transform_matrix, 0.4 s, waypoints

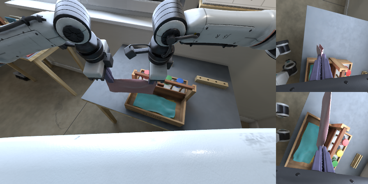R 408 -74 202, 22 -1 -97, 97 -8 22, 2. L 423 117 203, 22 -2 -97, 97 -8 22, 2. Base. Head -2 58. Camera 139 -3 541, 53 -2 -85, -3 -100 0
right matrix: 0.076 0.972 0.224 0.408 0.997 -0.076 -0.009 -0.074 0.008 0.224 -0.975 0.202; gripper: 0.002
left matrix: 0.084 0.971 0.223 0.423 0.996 -0.082 -0.020 0.117 -0.002 0.224 -0.975 0.203; gripper: 0.002
base: 0.000 0.000 0.000
head: -0.035 1.014

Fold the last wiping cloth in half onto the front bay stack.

right matrix: 0.050 0.970 0.236 0.403 0.999 -0.049 -0.008 -0.087 0.004 0.236 -0.972 0.203; gripper: 0.004
left matrix: 0.056 0.970 0.236 0.412 0.998 -0.053 -0.018 0.102 -0.005 0.237 -0.971 0.202; gripper: 0.004
base: 0.000 0.000 0.001
